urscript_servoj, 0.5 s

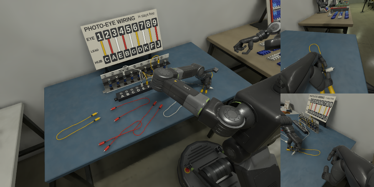R joints 94 83 -78 98 123 -69 -6, 433 -349 162, -22 42 -88, 89 46 0, 9, tips 17 30 107, 18 64 107, 7 44 74, -10 40 66, -21 39 60. L joints 99 23 -108 105 100 -34 30, 370 -82 17, -44 -19 -88, -56 82 10, 8, tips 17 -31 106, 18 -64 107, 7 -43 74, -10 -40 65, -21 -39 59. Torso joints 241. Base. Camera -118 625 785, 63 -24 -74, -41 -91 -6
servoj([1.6411, 1.4471, -1.3622, 1.7064, 2.1530, -1.1972, -0.1015]) # right
rq_move(231) # right
set_thumb([0.017, 0.030, 0.107]) # right
set_index([0.018, 0.064, 0.107]) # right
set_middle([0.007, 0.044, 0.074]) # right
set_ring([-0.010, 0.040, 0.066]) # right
set_little([-0.021, 0.039, 0.060]) # right
servoj([1.7227, 0.4028, -1.8875, 1.8349, 1.7418, -0.5854, 0.5247]) # left
rq_move(234) # left
set_thumb([0.017, -0.031, 0.106]) # left
set_index([0.018, -0.064, 0.107]) # left
set_middle([0.007, -0.043, 0.074]) # left
set_ring([-0.010, -0.040, 0.065]) # left
set_little([-0.021, -0.039, 0.059]) # left
set_torso([0.241])
set_base([0.000, 0.000, 0.0000])

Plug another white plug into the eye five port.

servoj([1.6414, 1.4472, -1.3621, 1.7076, 2.1526, -1.1968, -0.1002]) # right
set_thumb([0.017, 0.029, 0.106]) # right
set_index([0.018, 0.065, 0.107]) # right
set_little([-0.022, 0.039, 0.060]) # right
servoj([1.6934, 0.3619, -1.9024, 1.7936, 1.7379, -0.6026, 0.5314]) # left
rq_move(232) # left
set_thumb([0.018, -0.031, 0.106]) # left
set_index([0.018, -0.064, 0.108]) # left
set_middle([0.006, -0.043, 0.074]) # left
set_ring([-0.010, -0.040, 0.066]) # left
set_little([-0.021, -0.039, 0.060]) # left
set_base([0.000, 0.000, 0.0001])
